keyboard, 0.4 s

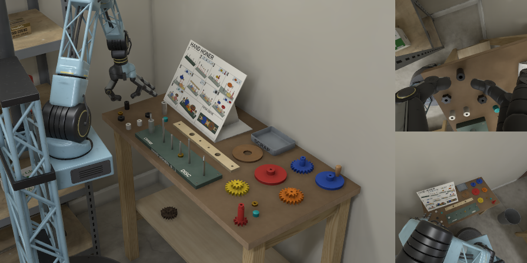R -319 1266 2312, 6 100 2, 96 -6 26, 40, tips 0 -33 158, 30 125 157, 0 30 161, -30 124 158. Base. Camera 1321, 0 53 85, 100 0 0

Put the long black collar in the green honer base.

> f10 x2
